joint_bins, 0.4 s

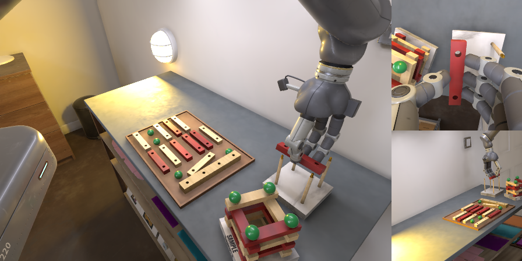R joints -19 53 -8 74 -17 75 -35, 666 142 161, -16 -8 -98, 88 43 -18, 17, tips 0 -21 175, 30 19 178, 0 19 178, -30 19 178. Torso joints 848. Base. Camera 366 -195 531, 12 79 -60, 98 -20 -6

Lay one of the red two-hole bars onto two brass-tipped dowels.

130 126 128 135 130 122 128 4 128 128 128 128 128 128 128 128 128 128 128 128 128 128 128 128
